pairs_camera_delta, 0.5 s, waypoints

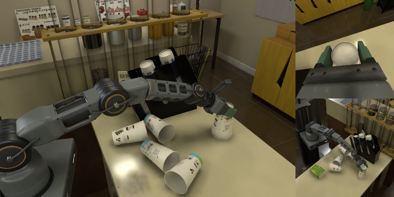R 336 39 990, 84 31 44, 24 51 -83, 67. Base. Camera 1567, -3 -84 -54

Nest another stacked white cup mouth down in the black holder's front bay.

position x=+0 y=-8 z=-5 rotation rx=-0.1 ry=-0.1 rz=+0.1 grip=-5 | base forward=+0 left=+0 turn_left=+0.0
